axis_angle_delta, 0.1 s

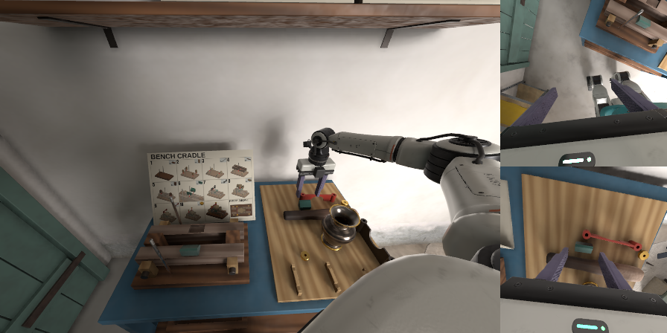R 442 -534 97, 0 0 -100, -48 -88 0, 72. L 300 230 348, 0 0 -100, 0 -100 0, 128. Base. Head -33 35. Camera 144 -48 602, 69 -45 -58, -54 -84 0

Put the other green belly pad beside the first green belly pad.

right position: -0.1 0.0 -0.5
base: 0.0 0.0 0.0
